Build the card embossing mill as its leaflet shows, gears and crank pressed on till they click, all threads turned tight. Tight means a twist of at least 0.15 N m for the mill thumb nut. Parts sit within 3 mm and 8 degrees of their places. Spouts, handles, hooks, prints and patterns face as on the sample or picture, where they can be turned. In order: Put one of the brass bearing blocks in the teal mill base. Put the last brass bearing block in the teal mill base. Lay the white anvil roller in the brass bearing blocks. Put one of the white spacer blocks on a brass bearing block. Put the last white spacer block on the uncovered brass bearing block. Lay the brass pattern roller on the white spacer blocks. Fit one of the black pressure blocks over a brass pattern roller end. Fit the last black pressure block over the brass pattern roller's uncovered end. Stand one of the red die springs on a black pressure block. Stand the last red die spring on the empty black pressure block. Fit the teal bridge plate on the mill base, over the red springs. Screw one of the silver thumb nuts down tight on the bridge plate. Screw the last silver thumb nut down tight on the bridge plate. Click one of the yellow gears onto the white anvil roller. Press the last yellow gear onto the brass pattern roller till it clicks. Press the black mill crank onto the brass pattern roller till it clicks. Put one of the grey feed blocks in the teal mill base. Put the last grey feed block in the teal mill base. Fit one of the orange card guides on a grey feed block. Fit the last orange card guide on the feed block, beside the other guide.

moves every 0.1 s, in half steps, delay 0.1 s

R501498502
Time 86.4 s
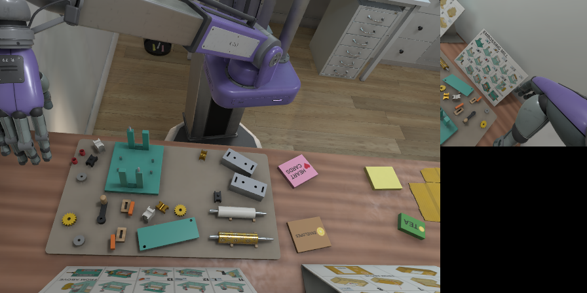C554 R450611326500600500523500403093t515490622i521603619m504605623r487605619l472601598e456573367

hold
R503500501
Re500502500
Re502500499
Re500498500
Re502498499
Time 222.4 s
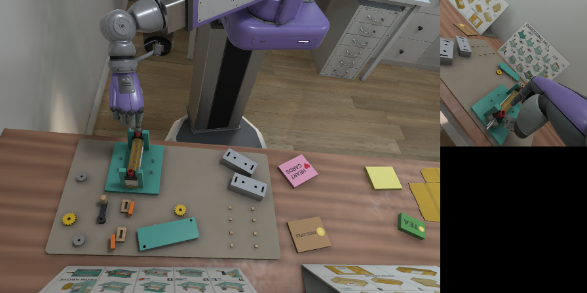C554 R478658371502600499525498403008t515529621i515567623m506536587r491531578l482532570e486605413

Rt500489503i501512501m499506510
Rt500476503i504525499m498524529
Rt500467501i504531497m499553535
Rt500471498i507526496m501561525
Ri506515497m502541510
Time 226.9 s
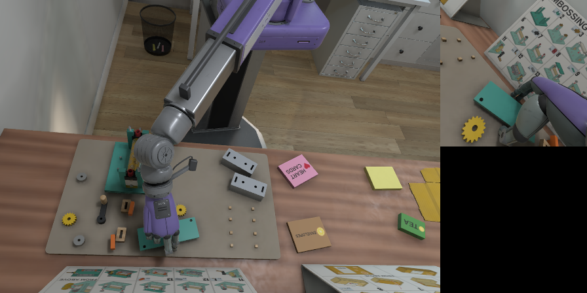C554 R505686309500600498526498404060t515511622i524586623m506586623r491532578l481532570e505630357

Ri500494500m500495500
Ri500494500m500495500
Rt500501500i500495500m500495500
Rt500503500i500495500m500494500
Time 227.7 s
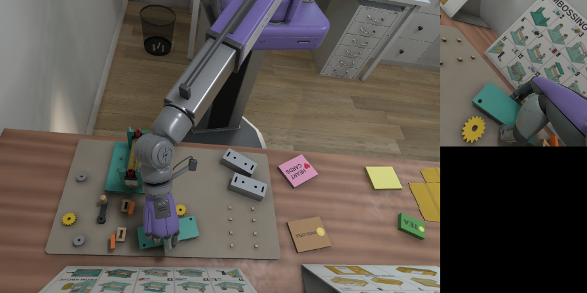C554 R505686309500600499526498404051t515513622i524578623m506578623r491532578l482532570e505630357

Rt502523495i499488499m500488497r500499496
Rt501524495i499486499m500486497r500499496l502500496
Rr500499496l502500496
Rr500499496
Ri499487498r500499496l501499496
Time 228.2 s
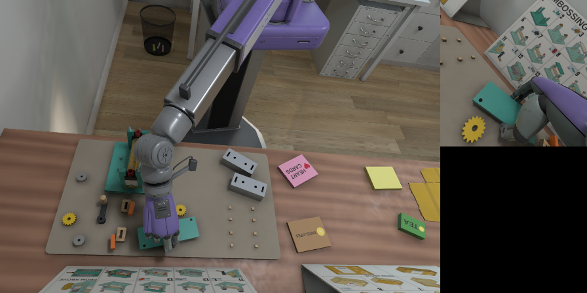C554 R505686309501600498526498404049t515514622i524578623m507578623r492530573l483531564e505630357

R501488502
R501466502r500499496l500499496
R501438502r500499496l500500497
R501412502
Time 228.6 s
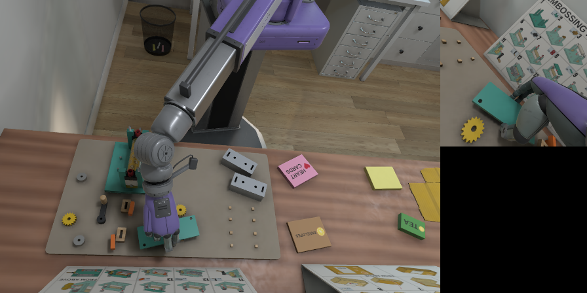C554 R505682309500600498526498404049t515514622i524577623m507577623r492529569l483530560e505625358

R499394503500498500500r500500496
R498386505500494500500r500500496l500501499
R489402523500482500500
R474436548500462500500
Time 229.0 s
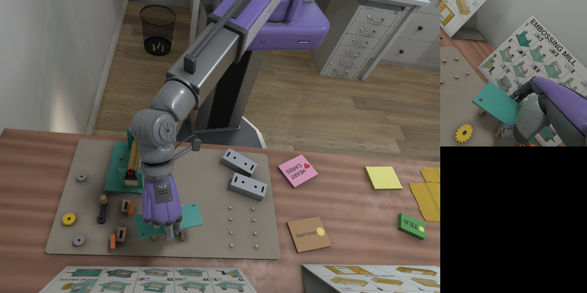C554 R505661310500600498529498404049t515514622i524577623m507577623r492529565l483531557e504607359

R461468567500446500500
R458488574500440500500
R458498575502438499500
R458500575502438499500
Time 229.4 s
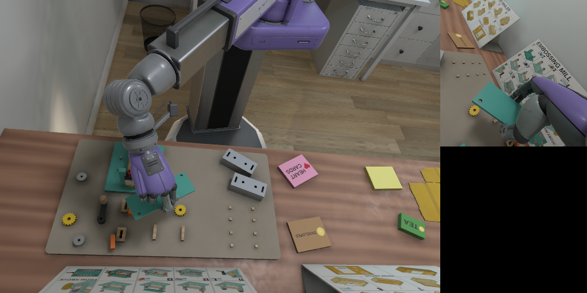C554 R497654323500600498562498422049t515514622i524577623m507577623r492529565l483531557e489603365

R458500574502440499500t503525494r500500498l501500500
R458500574502440499500
R457502576502438499500
R458502575502438499500
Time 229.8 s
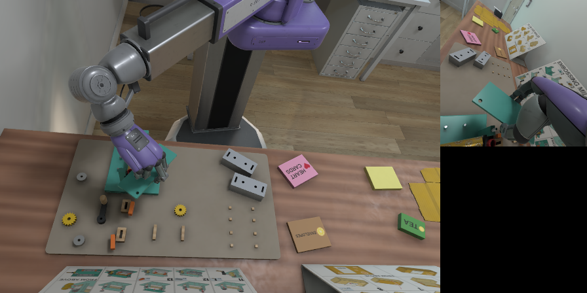C554 R490654337501600498587499450049t515514622i524577623m507577623r492529564l483531556e479603367

R459502573502440499500
R463502566502446499500
R471512551502458499500
R483526530502474499500
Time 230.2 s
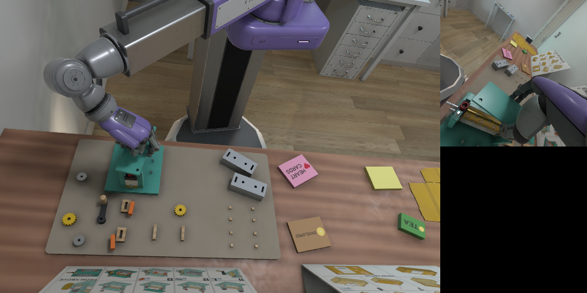C554 R480655353502600499600498493049t516514622i524577623m507577623r492529564l483531556e468604370

R493528512503488501500
R498516505
hold
hold
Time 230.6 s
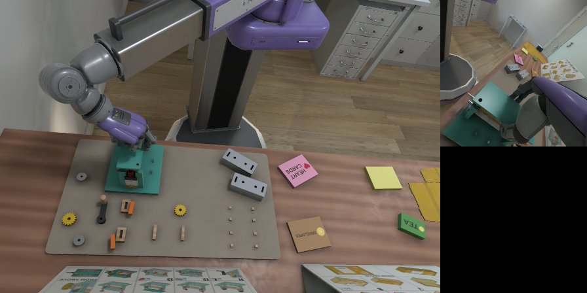C554 R479659355502600500600498501049t516514622i524577623m507577623r492529564l483531556e468607369

hold
R502500499
R504502498
R504506498
R504508498499500503500
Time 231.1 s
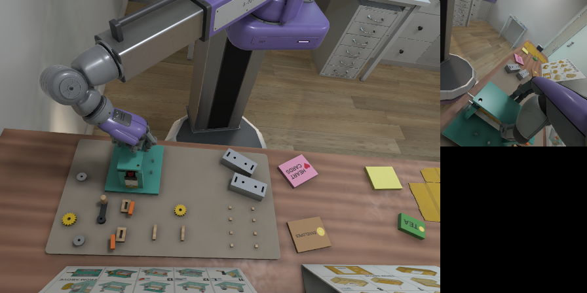C554 R479660355501600500600499501049t516514622i524577623m507577623r492529564l483531556e468608369

R502510499
R501508502
R501508502
R501508502t501524495
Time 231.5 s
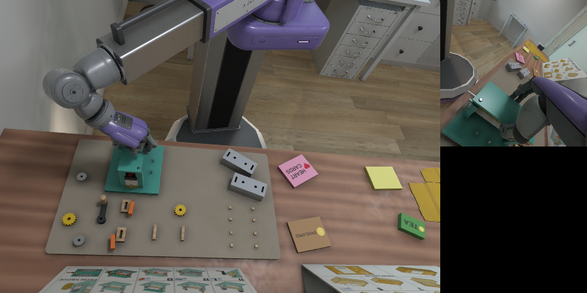C554 R479663355500600500600500501049t516514622i524577623m507577623r492529564l483531556e468610369

R503508501
R503508501
R500506500
R500502500
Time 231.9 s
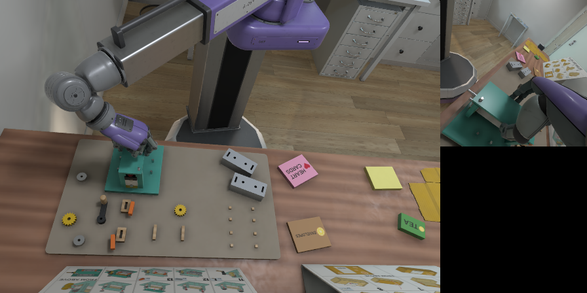C554 R479665355500600500600500501049t515514622i524577623m507577623r492529564l483531556e468611369

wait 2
Rt500513498i499494500m499494499r500500499
Rt501500500i500501500m500499500r500500499
Rt500499500m500501500r499500500
Rr499500500
Rt500499500i500501500m500501500r500500499
Rt500499500m500501500r500500499
Rt500495500i500505500m500505500r500500501l500500501
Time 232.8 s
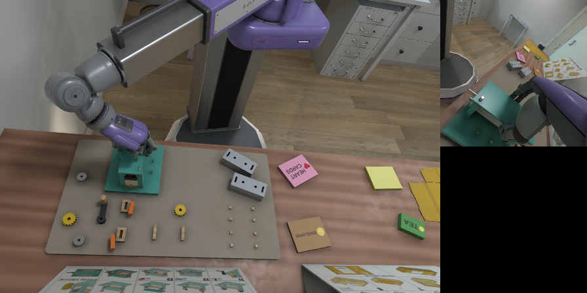C554 R479665355500600500600500501053t516511623i524580623m506579623r492529564l483531556e468612369

Rt499493499i500508500m500509500r500501505l500500502
Rt499496499i500507500m500507499r500501505l500500508
Rt499500500l500499509
Rt500502500m500501500r499502508l499501510
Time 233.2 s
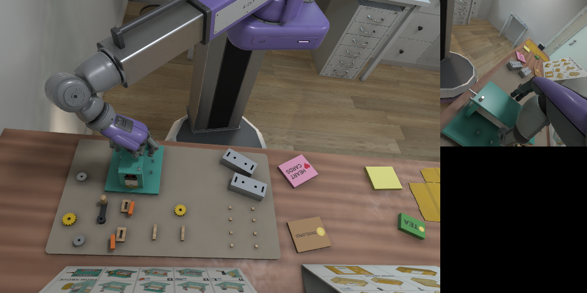C554 R479665355500600500600500501066t515506622i524587623m507587623r492529569l483531560e468612369

hold
R501492502r499501506l500502505
R501478502r500501503
R501470502l500501502
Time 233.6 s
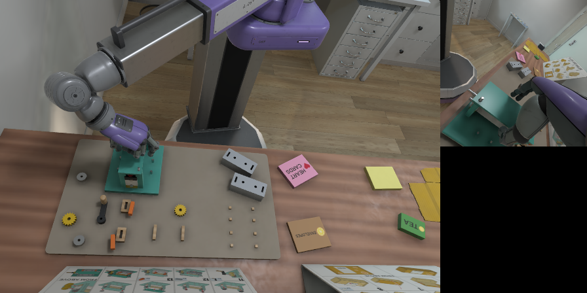C554 R479663355500600500600500501065t515508622i524588623m507588623r491531577l482532569e468610369

R501470502l500501502
R503478501
R502488499
hold
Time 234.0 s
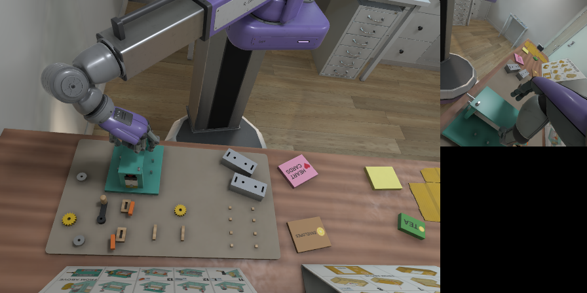C554 R479659355500600500600500501065t515508622i524588623m507588623r492532578l482533570e469606369

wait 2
Ri499501500m500499500
Rt500496500i498505499m499488498
Rt500490501i495510498m498468488
Rt500485500i494513496m499456473
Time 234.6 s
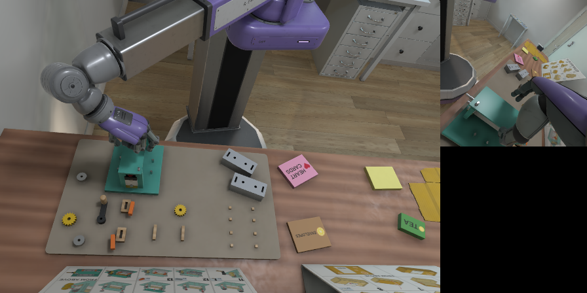C554 R479659355500600500600500501064t515504622i522592622m505575621r492532578l482533570e469606369

Rt500486500i494511496m500464470
Rm501480480
hold
Rm501496493
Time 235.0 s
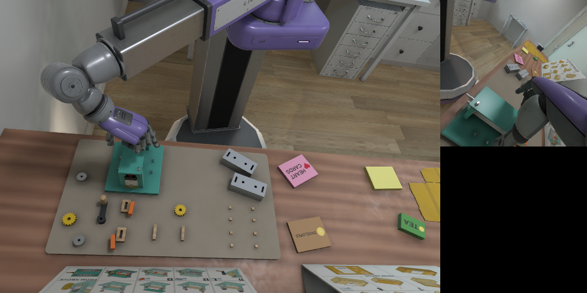C554 R479659355500600500600500501065t515491622i516603619m506539593r492532578l482533570e469606369

hold
R496498500499502498500t500503500i499497501
R483498497500508500500t500507500i499494502m500499498
R470500492500514500500t500510500i499491503
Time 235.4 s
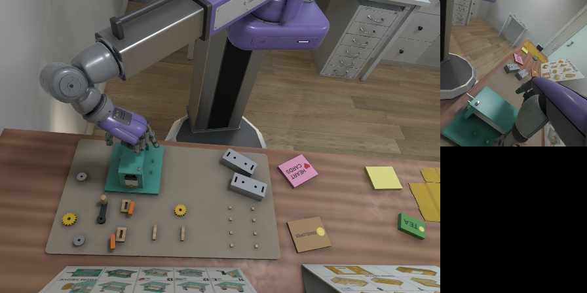C554 R478659354501600500600499499060t515493622i515601619m506537587r492532578l482533570e467606369

R458500487500520500500t500511500i500490503
R448498485500526500500t500509497i500490496
R438498481500530500500t500511490i500489490
R431498480500532500500t500510488i501489485
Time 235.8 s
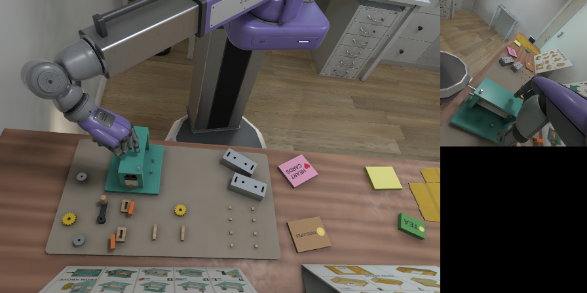C554 R467659351501600500598499481041t515506619i515587619m506536587r492532578l482533570e457607370

R428498479499534503500t500508488i501489487
R430500478499536503500t501508491i501490492
R430502478498536501500t501506495i501496496
R436516482500530500500t501505497i500498499
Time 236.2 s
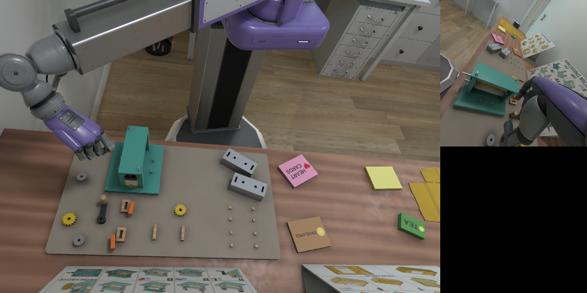C554 R452659346501600500591499458024t516517607i517575605m506536587r492532578l482533570e444607371

R451538486501524502500t500505498i500498500
R471558490499514503500t500502500i500497500m500500499l501500500
R488570497t500506499i501492498m500499497r500499497l501499498
R498572501498502501500t501500500i500499500m500501500r500499500l501500500
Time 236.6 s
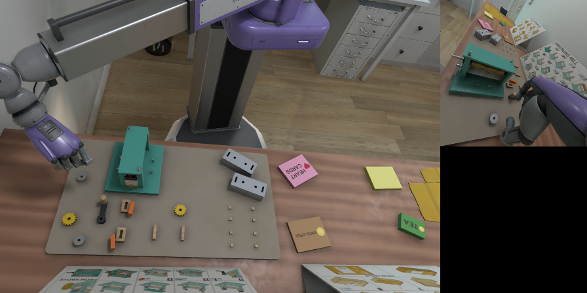C554 R445670344500600500585500447018t516521605i517573605m506536586r492532578l482532570e438616371

R503570501t501501499i500501500m500500501l500500501
R503562501r500500501
R503554501m500500501
R503542501
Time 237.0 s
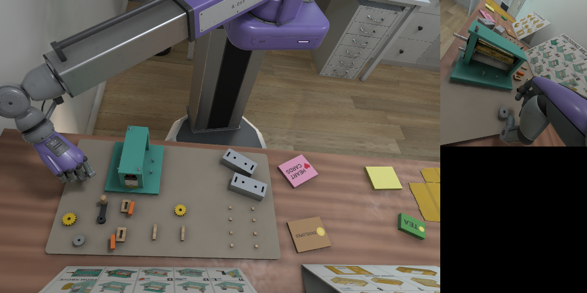C554 R445684344501600500585499447017t517522605i517573605m506536587r492531578l482532570e438628371

R503528501
R503516501
hold
hold
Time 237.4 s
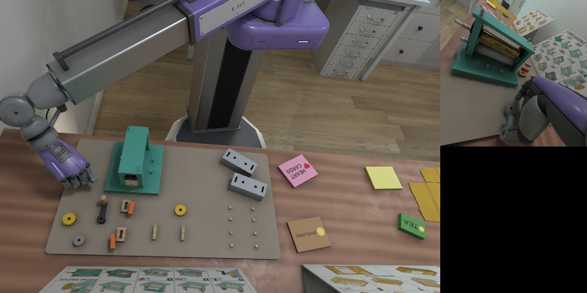C554 R445688344500600500585499447017t517522605i517573605m506536587r492531578l482532570e438632371

hold
R500512500
R498526501
R499522503
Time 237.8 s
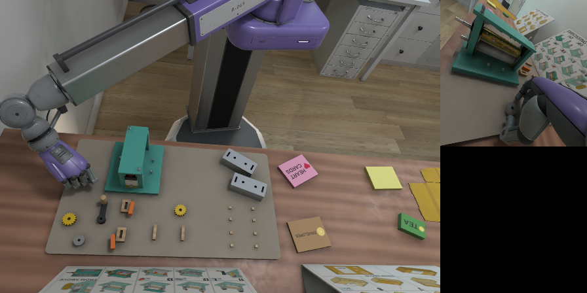C554 R445690344500600500585499447017t517522605i517573605m506536587r492531578l482532570e438633371

R501506502501500502500
hold
hold
Rt500502499i500499500
